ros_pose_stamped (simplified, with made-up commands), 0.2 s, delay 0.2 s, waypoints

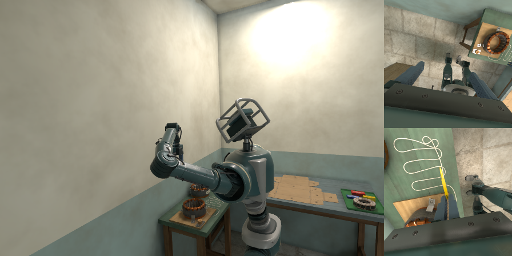R 339 -311 118, 1 -1 -100, -100 -4 -1, 5. L 351 201 466, 0 0 -100, 0 -100 0, 110. Base. Camera -259 1061 791, 50 -86 -11, -87 -49 -5
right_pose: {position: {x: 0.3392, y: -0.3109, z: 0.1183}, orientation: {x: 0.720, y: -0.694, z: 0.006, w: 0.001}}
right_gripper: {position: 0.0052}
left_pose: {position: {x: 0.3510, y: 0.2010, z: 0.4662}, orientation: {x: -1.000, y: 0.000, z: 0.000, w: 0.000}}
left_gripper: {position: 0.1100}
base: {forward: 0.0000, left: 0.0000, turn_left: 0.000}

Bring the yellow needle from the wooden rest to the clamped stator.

right_pose: {position: {x: 0.3247, y: -0.2100, z: 0.1264}, orientation: {x: 0.888, y: -0.460, z: 0.005, w: 0.002}}
right_gripper: {position: 0.0000}
left_pose: {position: {x: 0.3511, y: 0.2011, z: 0.4661}, orientation: {x: -1.000, y: 0.000, z: 0.000, w: 0.000}}
base: {forward: -0.0002, left: 0.0003, turn_left: 0.000}
